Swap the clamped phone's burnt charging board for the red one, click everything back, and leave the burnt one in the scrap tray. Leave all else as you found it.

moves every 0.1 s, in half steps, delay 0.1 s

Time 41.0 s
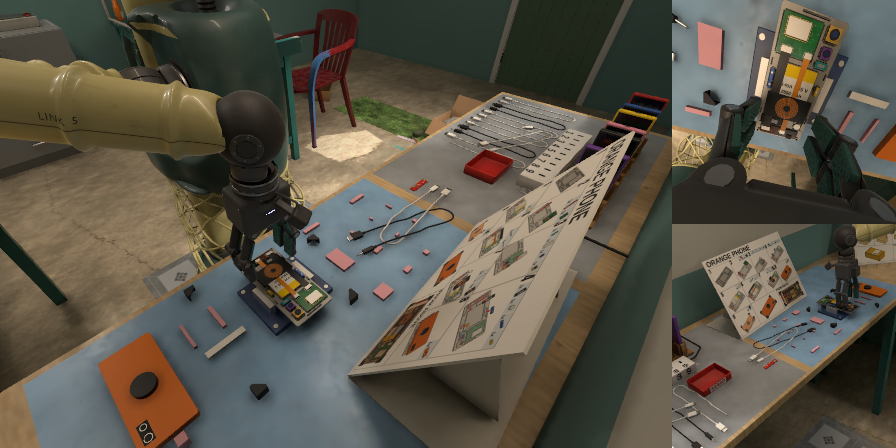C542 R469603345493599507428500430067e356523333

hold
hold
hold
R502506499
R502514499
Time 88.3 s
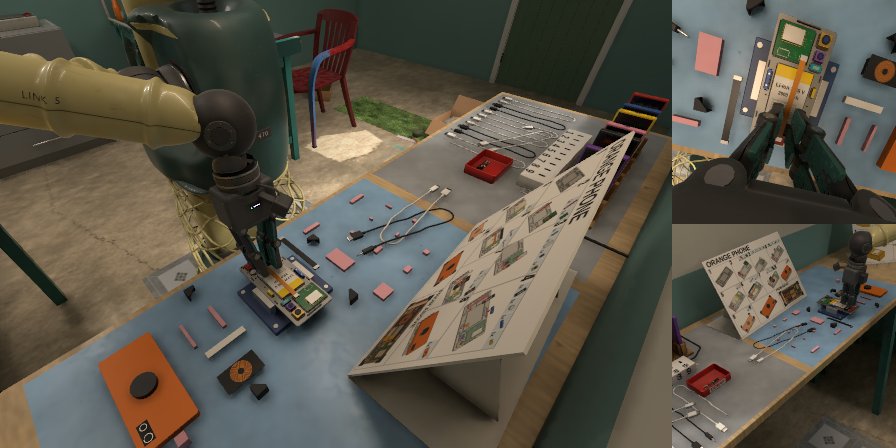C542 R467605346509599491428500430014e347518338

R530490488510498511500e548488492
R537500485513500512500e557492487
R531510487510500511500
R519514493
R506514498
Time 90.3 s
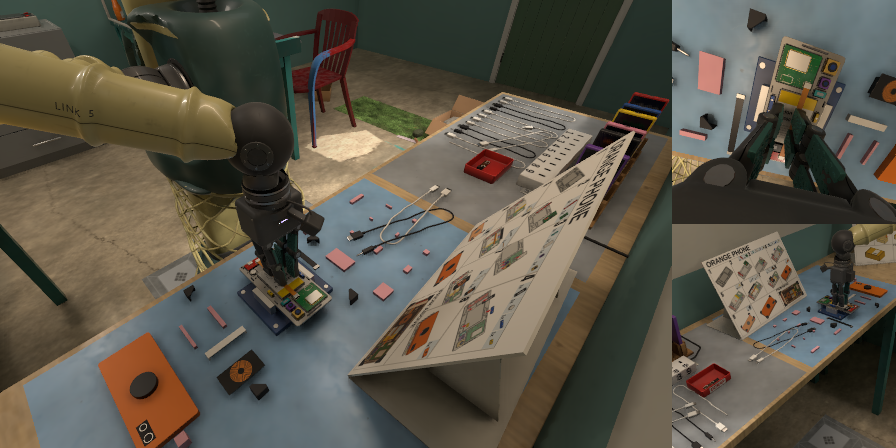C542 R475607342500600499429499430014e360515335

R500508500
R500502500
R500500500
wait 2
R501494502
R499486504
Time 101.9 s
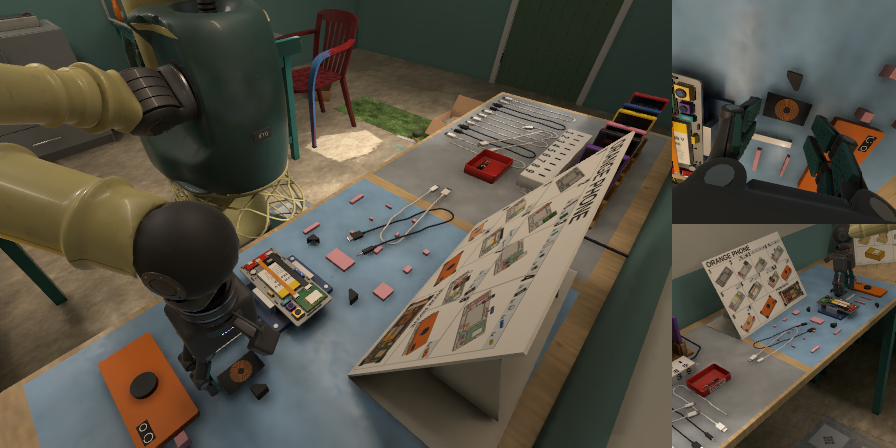C542 R462611306493599507428500430067e353526332

hold
R503506501
R503512501
R501514502
R501512502
R501510502
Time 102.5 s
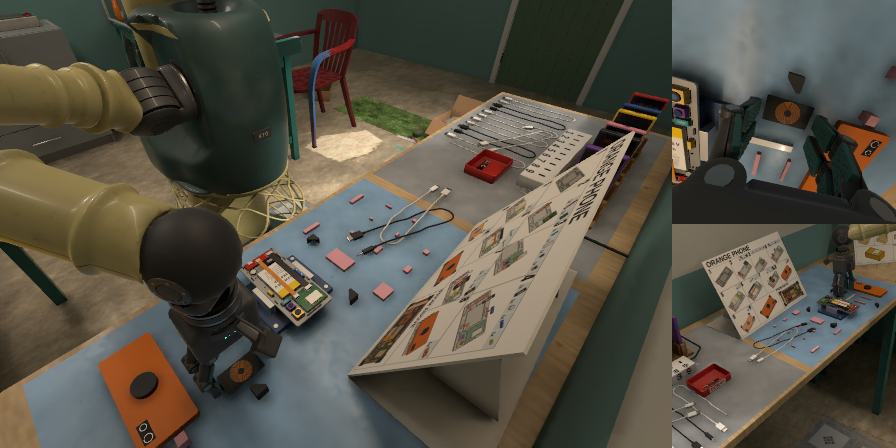C542 R462614306493599507428500430067e353526331

R500508500
hold
hold
hold
R501500502500500500482
hold
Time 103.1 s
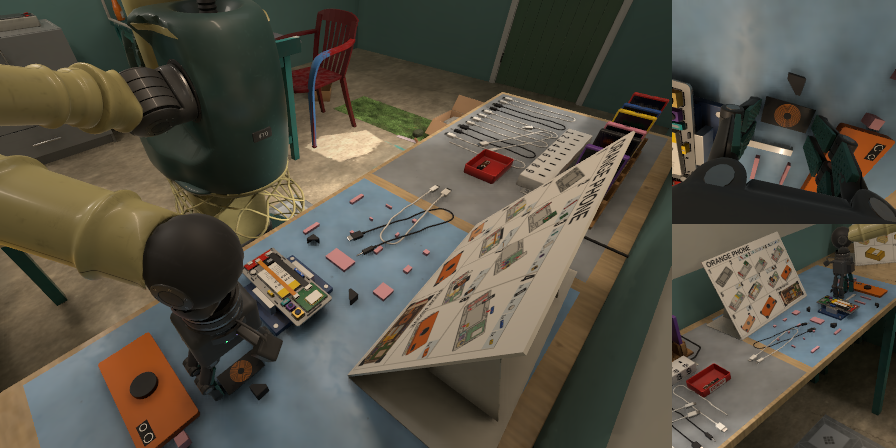C542 R462615306493599507428500430067e354527331

hold
hold
R501498502
R501492502
R501486504
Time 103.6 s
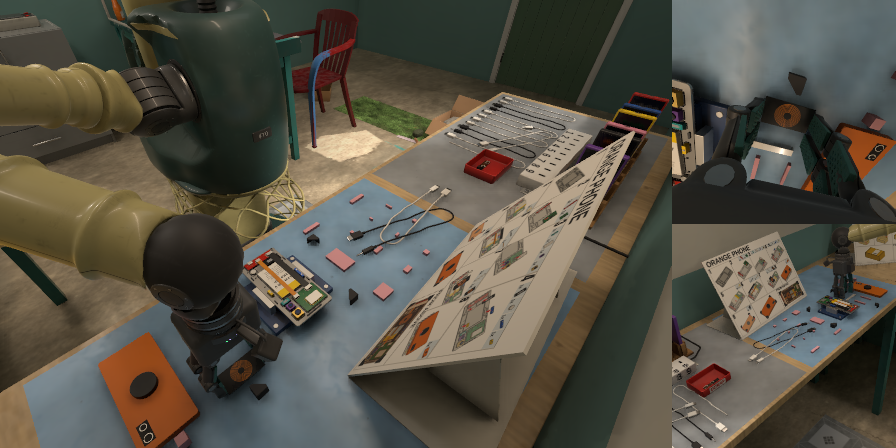C542 R462615306493599508428500430058e354527331

R503474516
R506462534e496486508
R511456562e497482510
R517456585e500474513
R519460597e507470514
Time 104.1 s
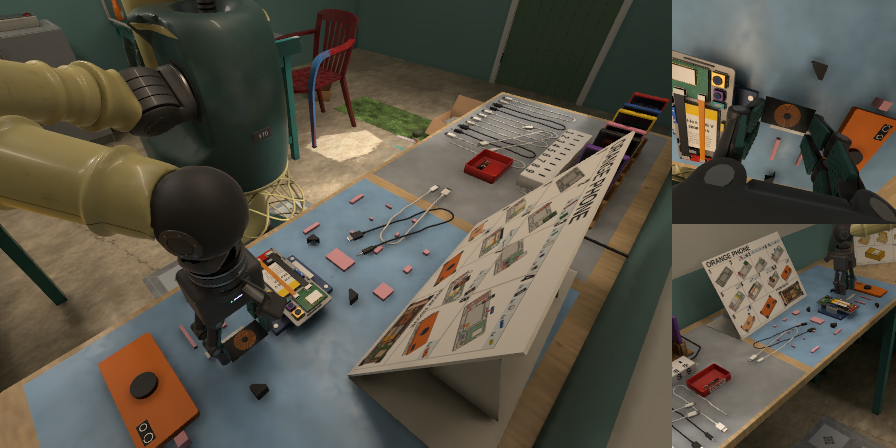C542 R464607316493600507428500430058e352524333

R519468603e511470513
R519482603e517472511
R518492595e520476508
R514508569503500501500e520488502
R508520540
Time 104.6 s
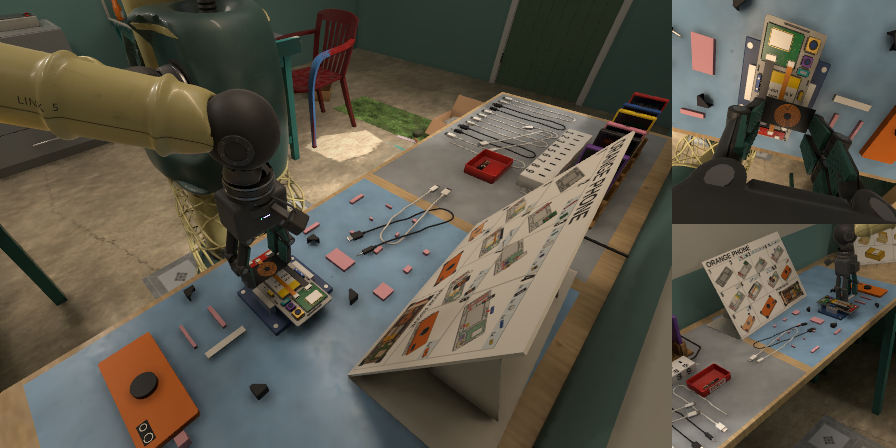C542 R469601342493600507429499430058e355515337

R504518518
hold
hold
hold
R500506500
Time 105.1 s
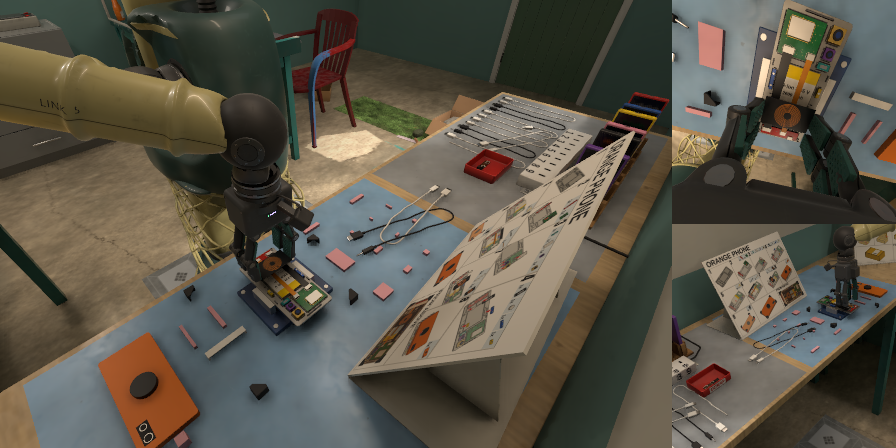C542 R469604346493599508428500430058e358515336

R500512500
R500514500
R501512502
R501510502
R501508502
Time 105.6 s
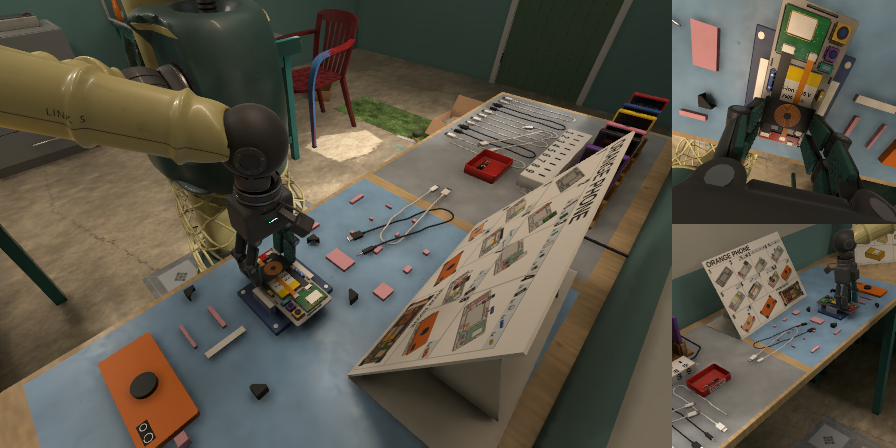C542 R469607346492599508429500430058e358516336

hold
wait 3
R498500501
R498506501
R501510502
R501516502
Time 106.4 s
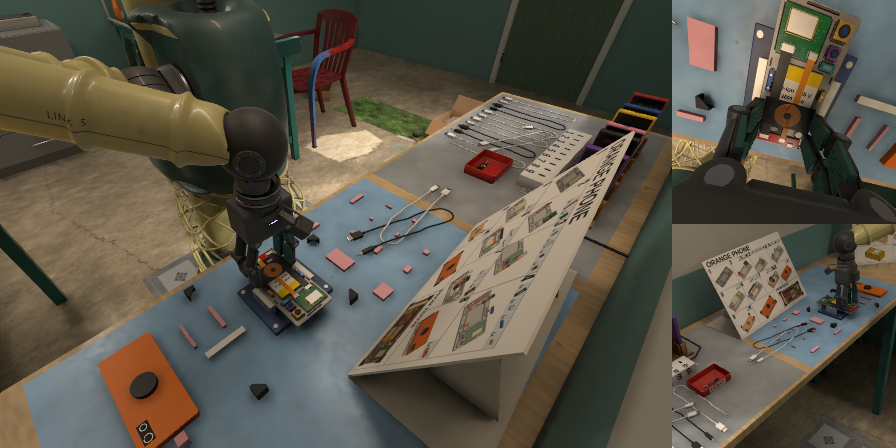C542 R469608345493599508428500430058e358516336

R501520502
hold
hold
R499512503
R499506503
R499502503
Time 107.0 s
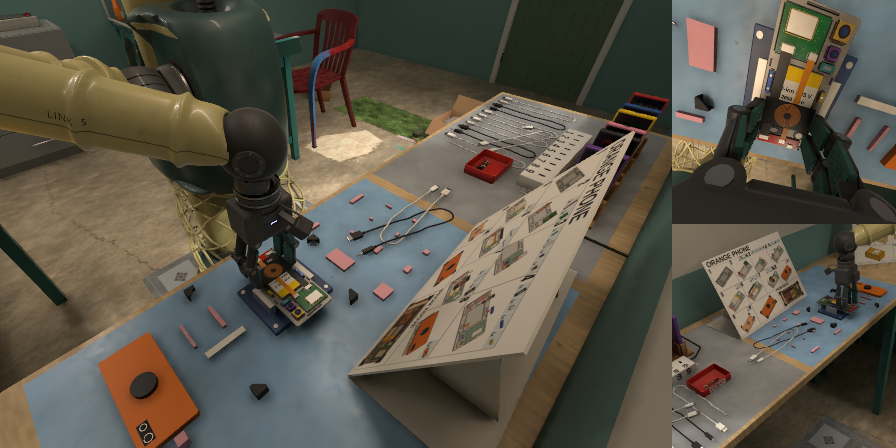C542 R469608345493600507428500430058e358516336

R501498502
Re501504497
R501496502
hold
hold
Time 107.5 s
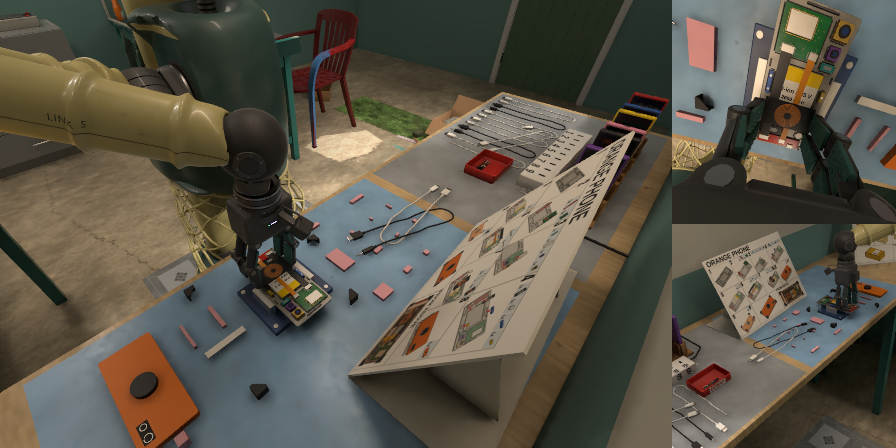C542 R469608345493599508428500430058e358516335

R501496502500500500510
R501496502500500500509
hold
hold
hold
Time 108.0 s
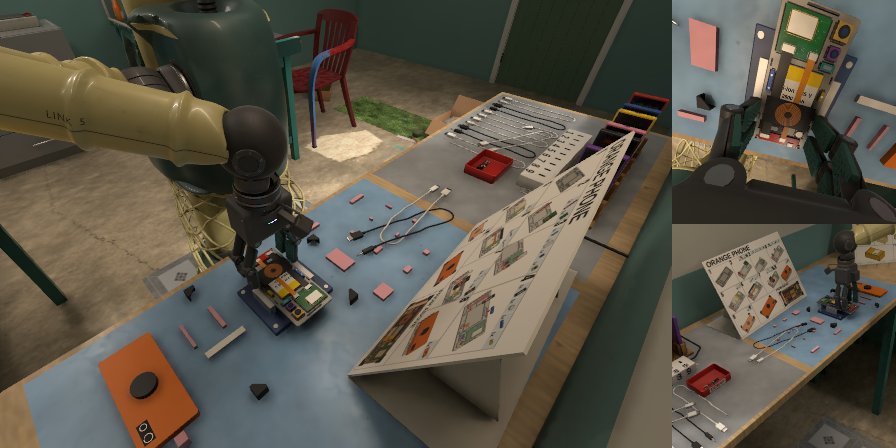C542 R469607346493599507428500430067e358516336

hold
R501494502
R500484500
R497470492
R493462481498500501506
R485472452497500497500e471510502
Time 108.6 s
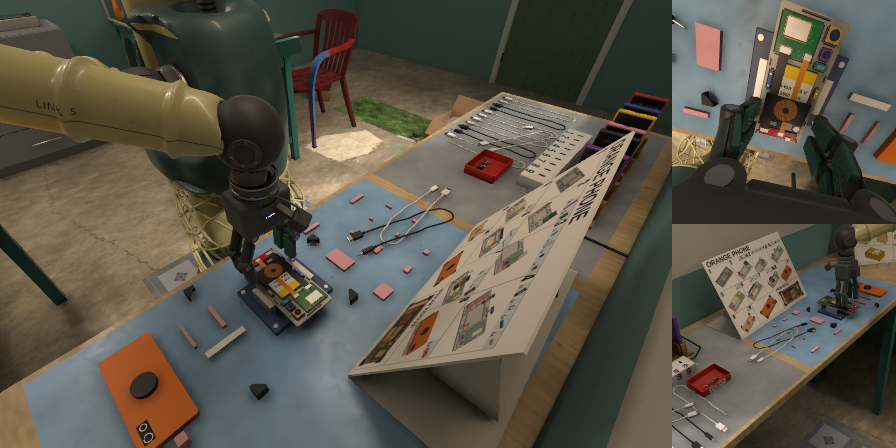C542 R469603344493599507428500430067e357515336

R478488425496500495500e458528496
R471512411494500496500e459536493
R473530410492500496500e465538491
R475538418494500494500
R479540427494500496500
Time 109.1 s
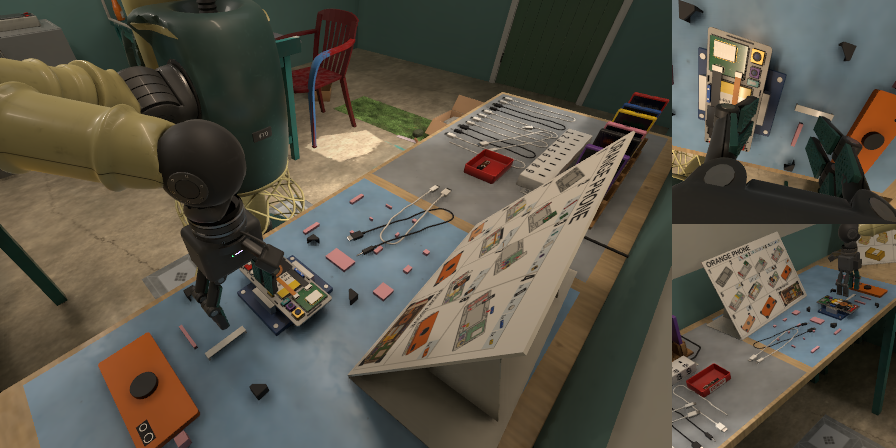C542 R462604323498600503428500430073e347522335

R483536445495500498500
R491528467495500498500
R495514485
hold
hold
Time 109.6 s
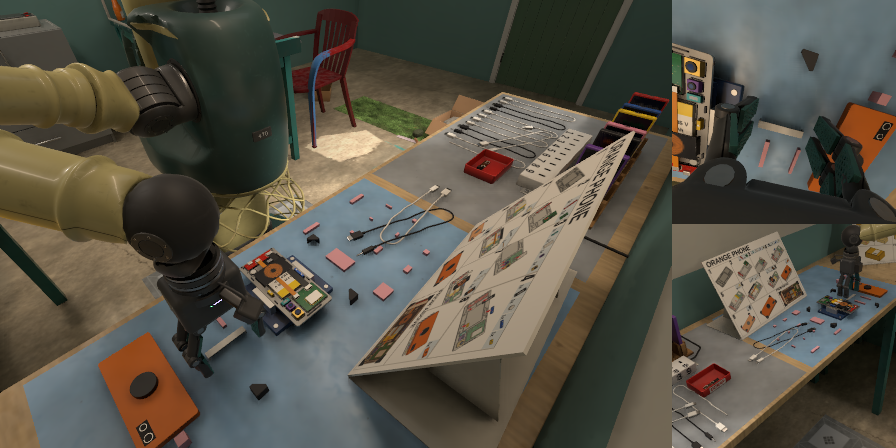C542 R458612312500600500428500430073e343528334

hold
R503506501
R503512501
R501514502
R501512502
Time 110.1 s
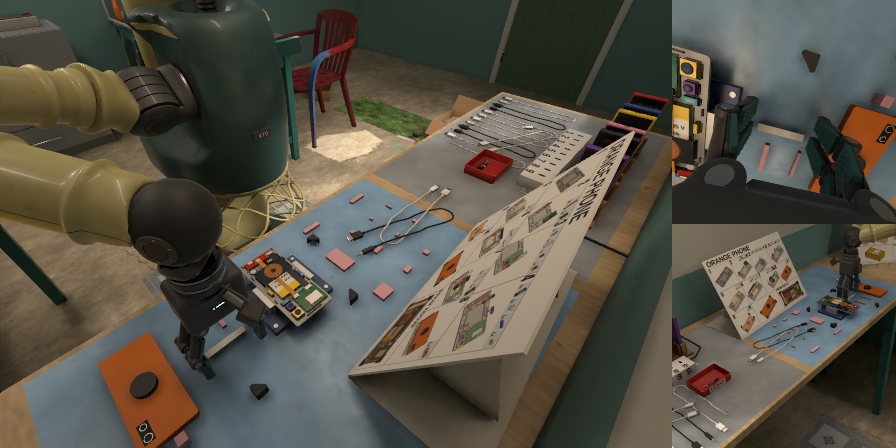C542 R459613312500600500428500430073e344528334

R501510502
R501508502e499510496
hold
hold
hold
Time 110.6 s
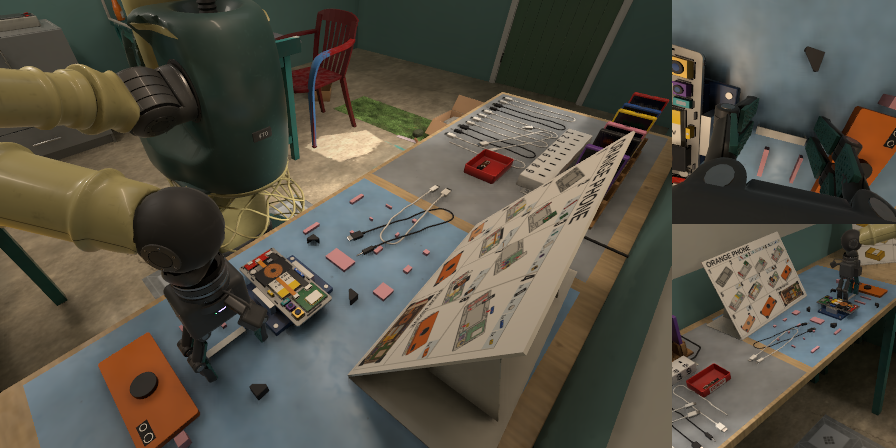C542 R459616312500600500428500430073e344529333

R500498500500500500482
hold
hold
hold
hold
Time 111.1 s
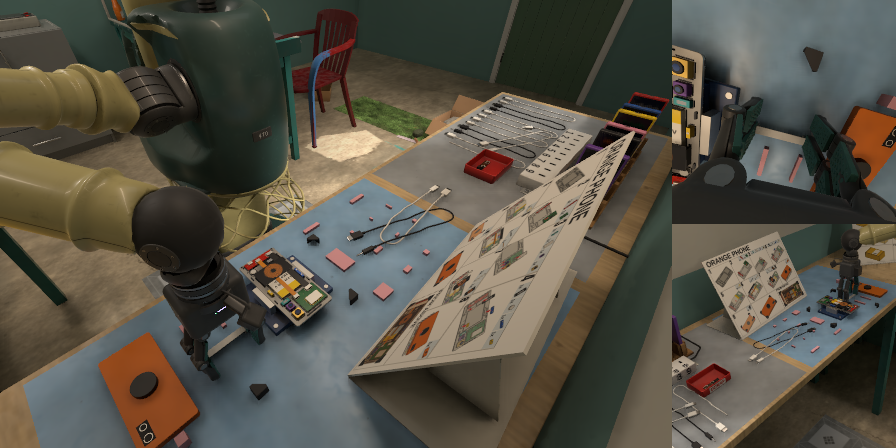C542 R459615312500600500428500430064e344529333

R501494502
R501486504
R504474511
R507462527
R512456553
R518456574e506474511
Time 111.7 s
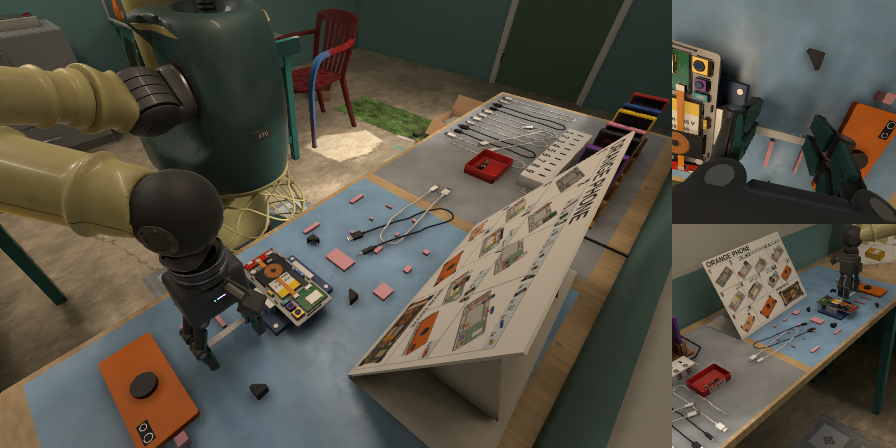C542 R459610315500600500428500430064e344527334

R520464588e514472510
R522474594e518470509
R522484594e524470507
R522496586e525474506
R516508564e524484502
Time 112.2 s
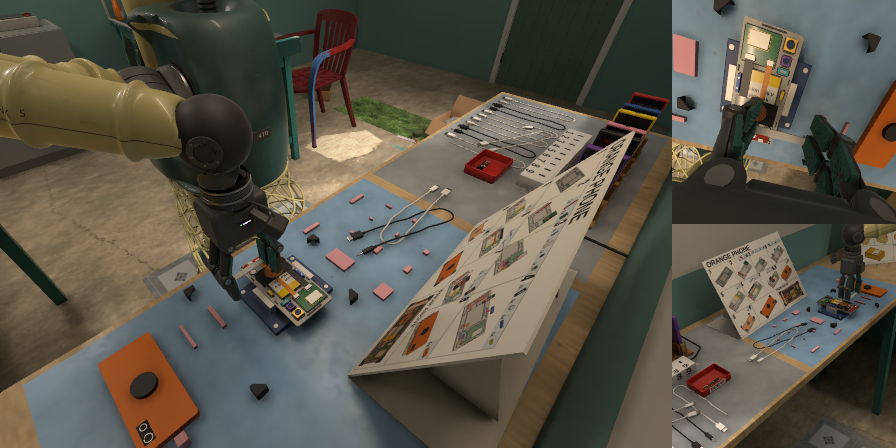C542 R465602338500600499428499430064e347518337

R509516537
R503512516
hold
R501500502
hold
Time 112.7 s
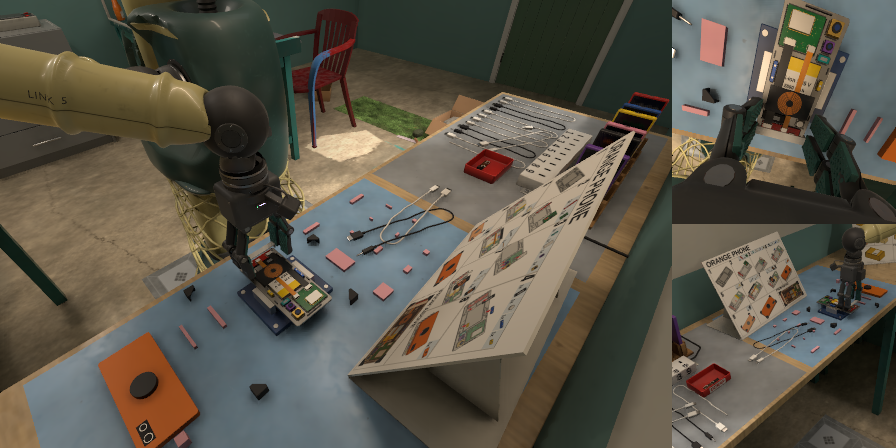C542 R467604348500600500428500430064e351516337

R500502500
R502508499500498500500
R502512499
R500514500
R501514502
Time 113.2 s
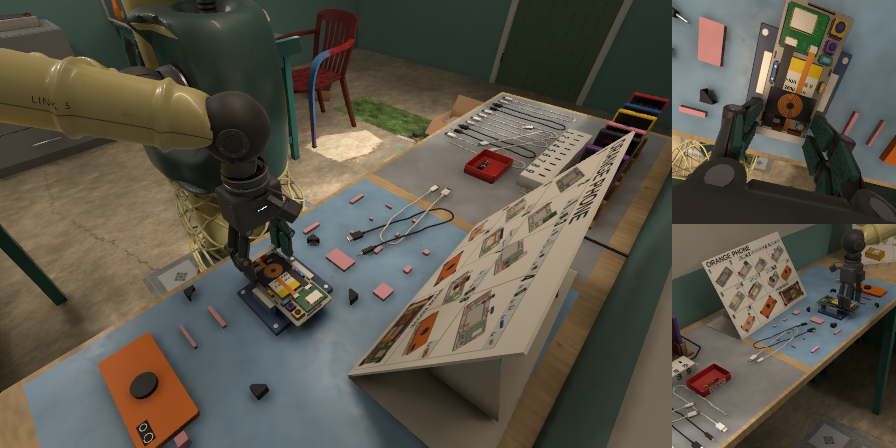C542 R467606347500600500429500430064e352516337

R501510502
R501506502
R501504502
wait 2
R500506500
R500510500
R500514500
R500518500
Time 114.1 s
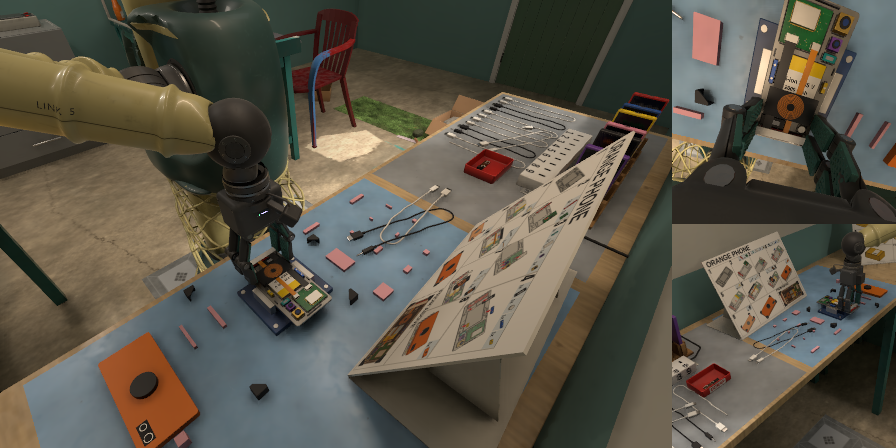C542 R467608348500600500429500430064e352517337

hold
R503516501
R503510501
R503506501
R501500502
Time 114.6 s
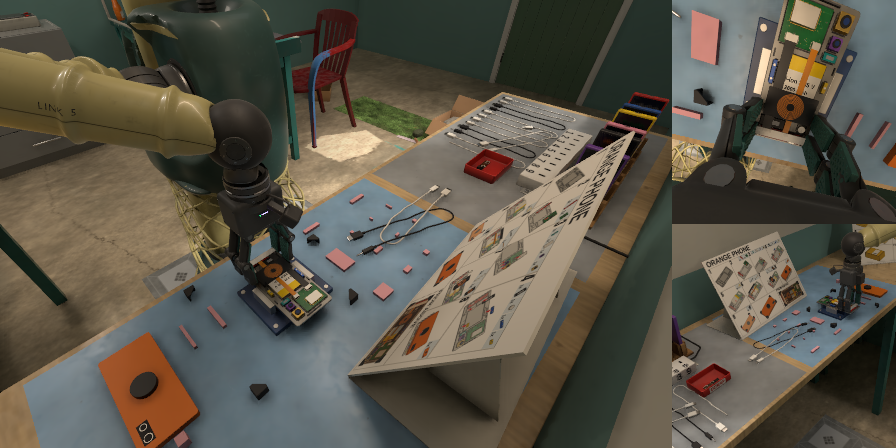C542 R467608348499600500429500430064e353516337

R503498501e495506498
hold
R503496501
hold
hold
R503496501500500500510
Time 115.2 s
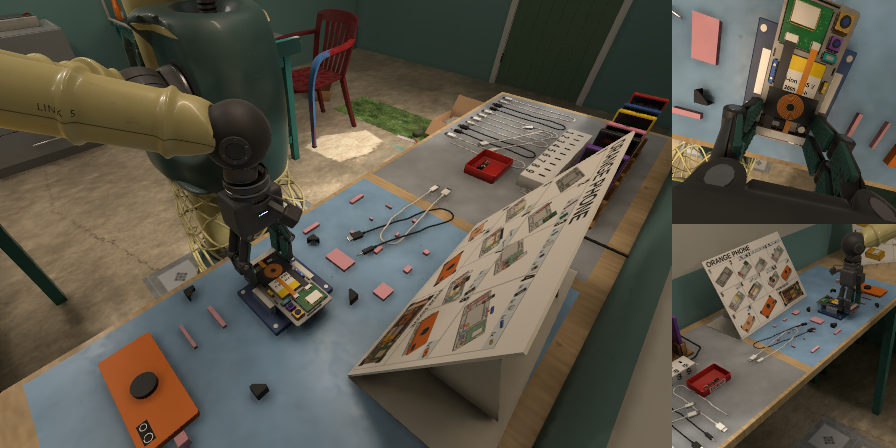C542 R467608348500600500429500430064e352517337

R503496501500500500509
hold
R500500500
hold
hold
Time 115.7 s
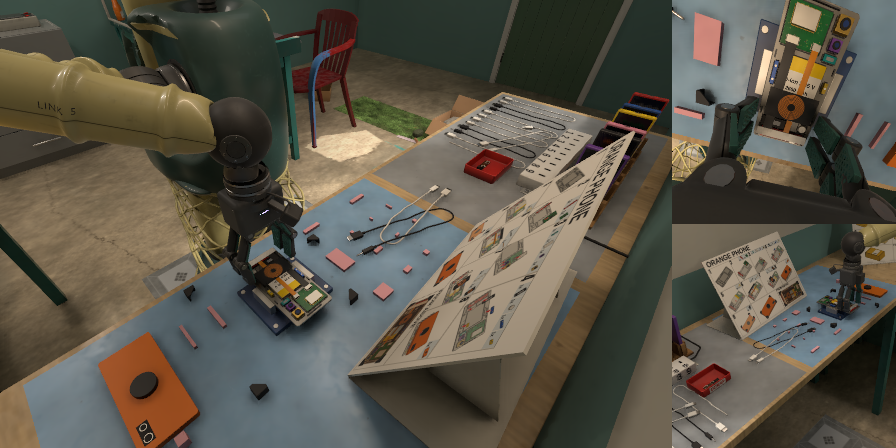C542 R467607348500600500429500429073e352517337

hold
R501492502
R500484500
R496470495
R488460485
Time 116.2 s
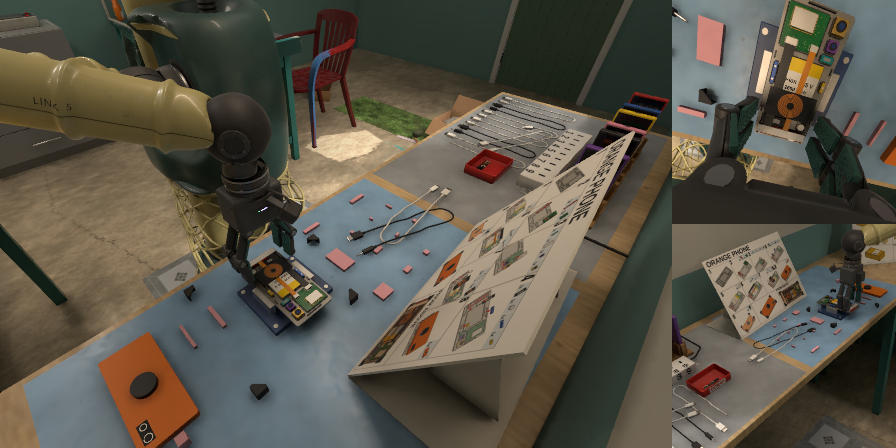C542 R467605347500600500429500430073e352516337

R474456462e458514506
R459458442500500500513e443528505
R450470429e441534506
R446482424e443536505
R447492421e448540503
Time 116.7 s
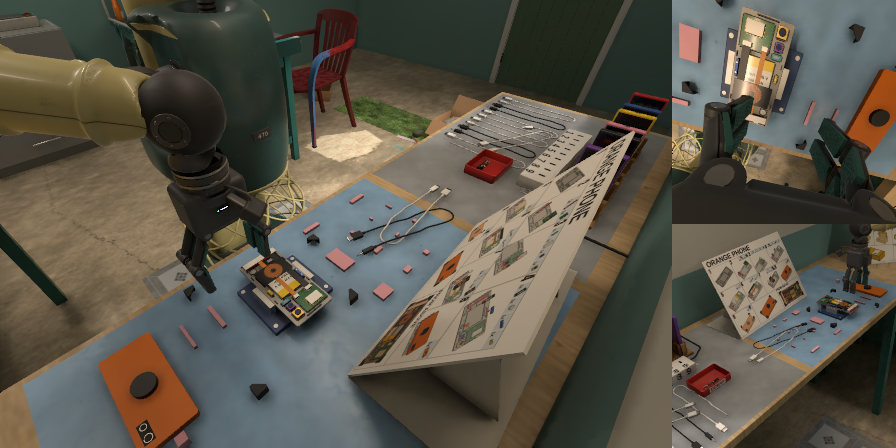C542 R457595333501600501429501430087e339521339

R444500420e452542502
R444510420e456542503
R444516420e460546501
R448526423
R450538429
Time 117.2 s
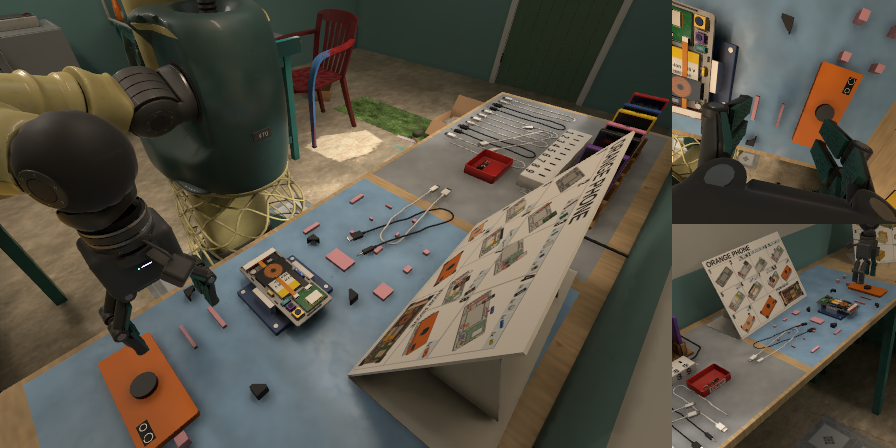C542 R442597311501600501429501429086e326534340

R457550439
R466556452
R482552472
R492540488
R499522496
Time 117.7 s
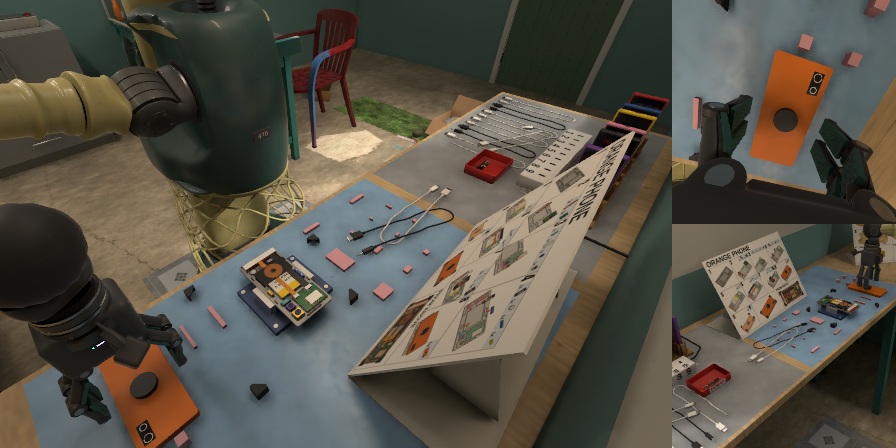C542 R433610298500600501429501430086e320543339

R500506500e497508499
Re497508499
hold
hold
R503506501
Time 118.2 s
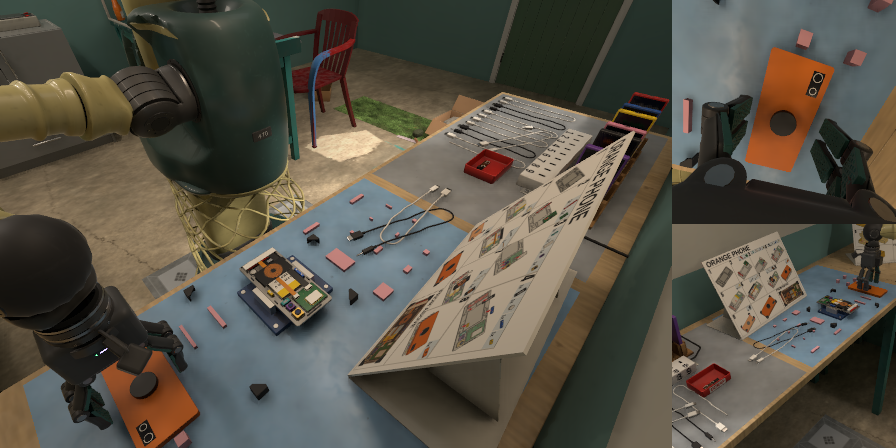C542 R432612298500600500429500430086e320545339

R503512501500502500500
R501514502
R501512502
R501510502
R501508502
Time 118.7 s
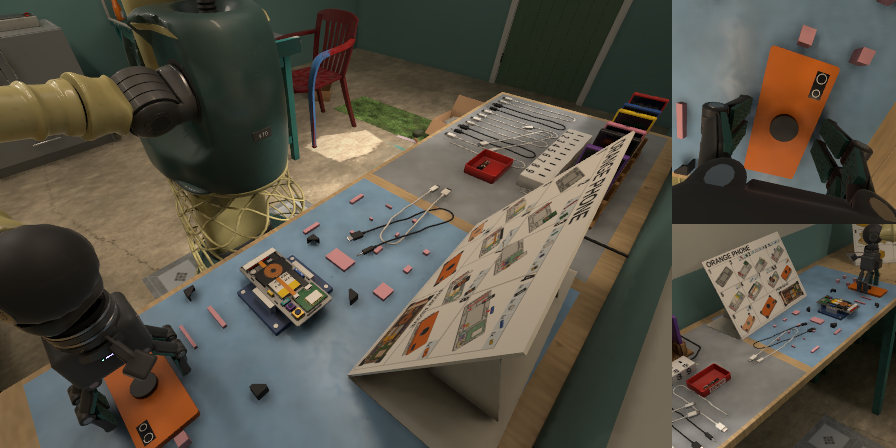C542 R433616298500600500428500430086e320545339

hold
hold
hold
R502498499498500501478
hold
R501500502
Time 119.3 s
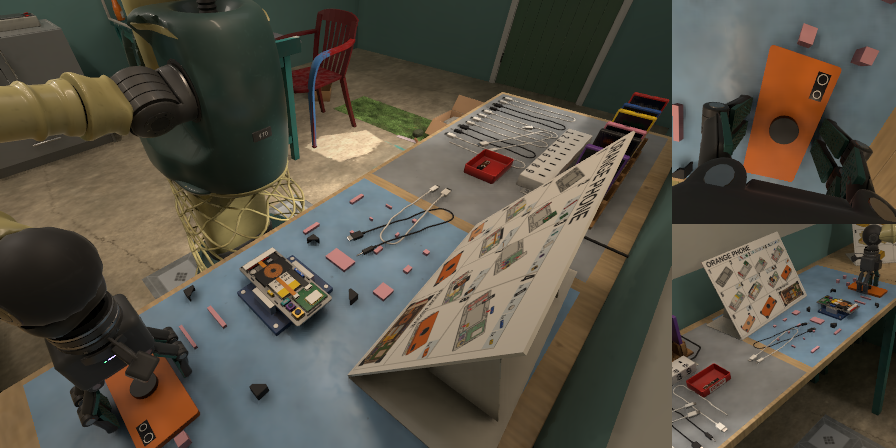C542 R433616298500600500428500430081e321545338

hold
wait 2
R500496500
R500490500
R503476503
R506456506
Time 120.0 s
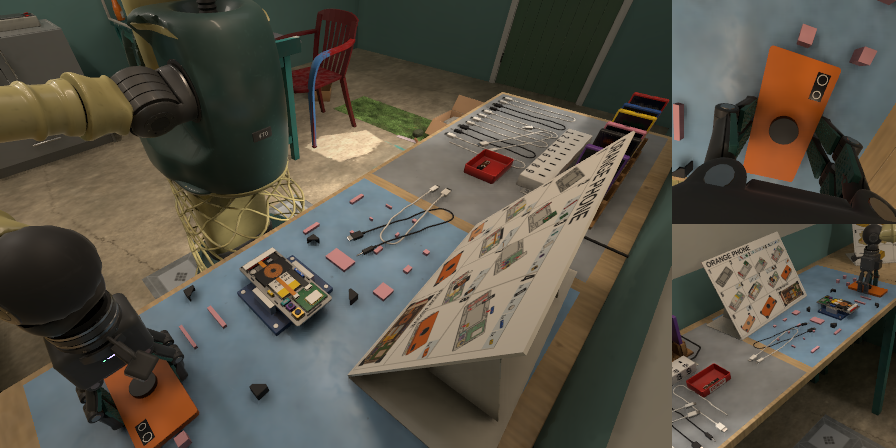C542 R433616298500600500428500430074e320545339

R519440517
R536428536e523462500
R556434552
R570452567
R578472572
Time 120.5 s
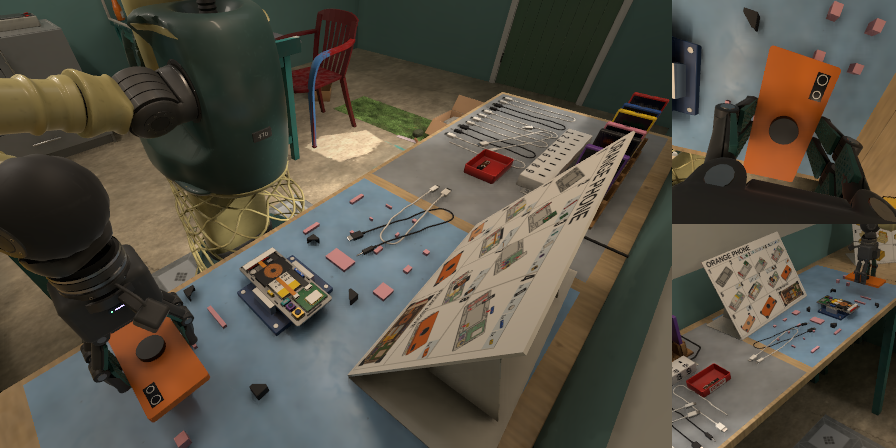C542 R440600305500600499428499430074e325536339

R581488575e562450491
R581500575e566458490
R581510573e573458491
R579518574e576460493
R576526571e576466493
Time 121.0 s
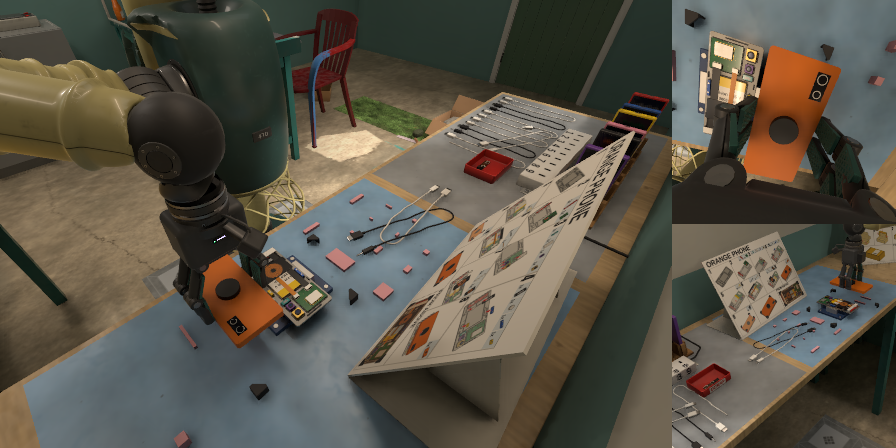C542 R462597325499600499428499430074e345520337

R560530557e565478492
R539532537
R522522520
R509510507
hold
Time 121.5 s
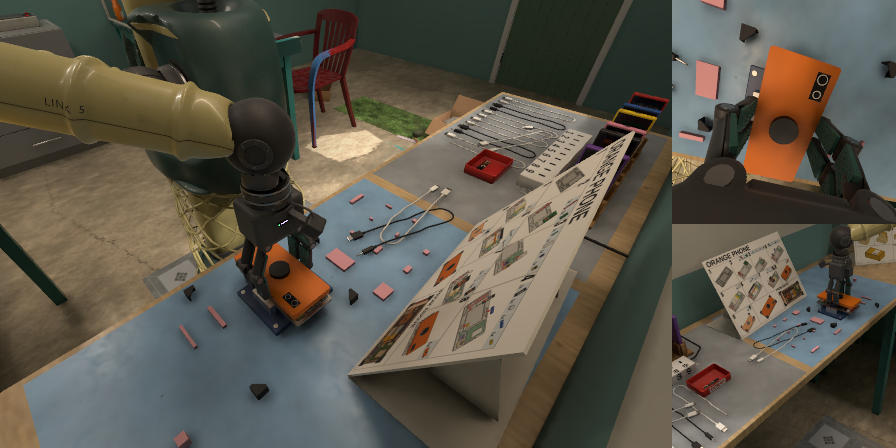C542 R476604338499600499428499430074e361514336

hold
hold
hold
R502506499
R502512499
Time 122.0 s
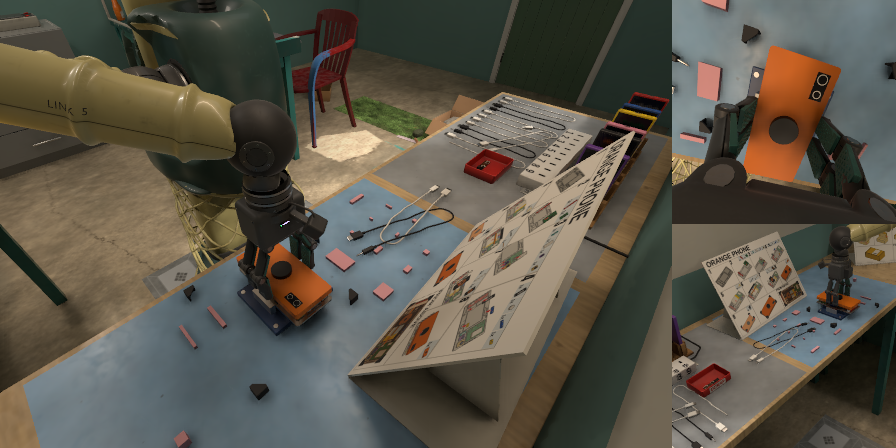C542 R476605338500600500428500430074e361515336

R502514499
R500512500
R500510500
R500506500
R501504502
